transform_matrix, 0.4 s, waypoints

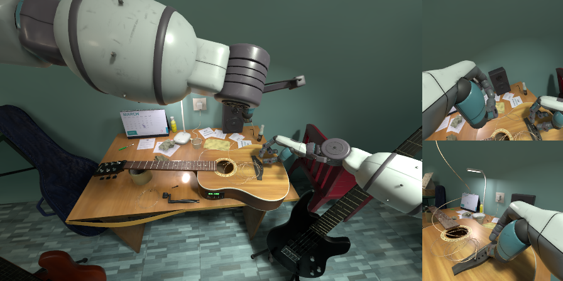R 679 -292 134, 9 63 -77, 86 34 38, 1, tips 22 41 152, 25 70 153, 9 55 92. L 649 -165 376, 25 -27 -93, -97 1 -26, 0, tips 24 -48 133, 28 -66 136, 9 -56 80. Base. Head -6 40. Camera 225 -8 636, 76 -8 -64, -10 -99 0
right matrix: -0.505 0.859 0.090 0.679 0.697 0.344 0.629 -0.292 0.509 0.380 -0.773 0.134; gripper: 0.001; thumb: 0.022 0.041 0.152; index: 0.025 0.070 0.153; middle: 0.009 0.055 0.092
left matrix: -0.074 -0.966 0.247 0.649 -0.963 0.005 -0.268 -0.165 0.258 -0.258 -0.931 0.376; gripper: 0.000; thumb: 0.024 -0.048 0.133; index: 0.028 -0.066 0.136; middle: 0.009 -0.056 0.080
base: 0.000 0.000 0.000
head: -0.100 0.700

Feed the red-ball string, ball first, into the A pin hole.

right matrix: -0.607 0.791 0.078 0.682 0.655 0.441 0.614 -0.282 0.451 0.424 -0.786 0.133; gripper: 0.007; thumb: 0.021 0.039 0.153; index: 0.023 0.077 0.155; middle: 0.009 0.055 0.093
left matrix: -0.071 -0.966 0.248 0.650 -0.964 0.003 -0.266 -0.165 0.257 -0.258 -0.931 0.267; thumb: 0.025 -0.051 0.131; index: 0.029 -0.062 0.134
head: -0.101 0.700
